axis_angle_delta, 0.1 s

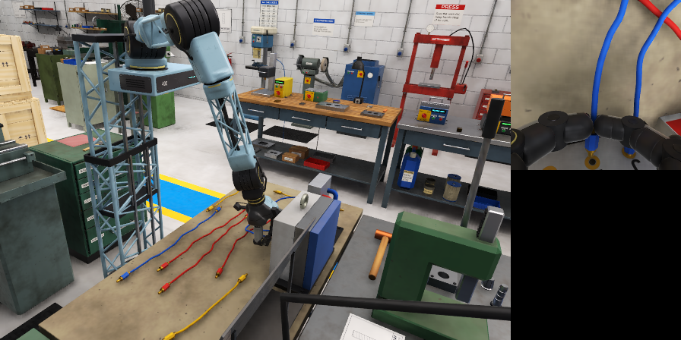R 667 -181 50, 24 29 -93, 13 94 33, 0, tips 0 -15 159, 30 99 174, 0 8 161, -30 94 176. Base. Camera 925 -1160 746, -29 87 -40, 94 34 5

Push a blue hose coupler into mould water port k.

position: 0.8 0.0 0.3; rotation: -0.16 0.87 0.48 1.0; thumb: 0.0 0.6 -0.3; index: 0.0 -0.4 0.2; middle: 0.0 -0.9 -0.5; ring: 0.0 0.0 0.1
